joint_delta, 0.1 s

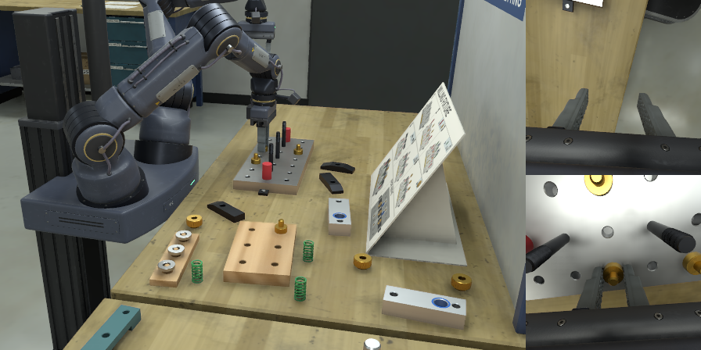R joints -41 64 28 78 -39 67 82, 329 218 39, 0 0 -100, 0 -100 0, 24. L joints -48 -34 -50 101 -46 100 -87, 241 459 224, 0 0 -100, -99 -15 0, 61. Torso joints 449. Base. Camera 695 -1230 559, -23 90 -38, 97 25 1

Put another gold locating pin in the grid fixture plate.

R498499500500502501501511 L500500500499500501499500 B500500500
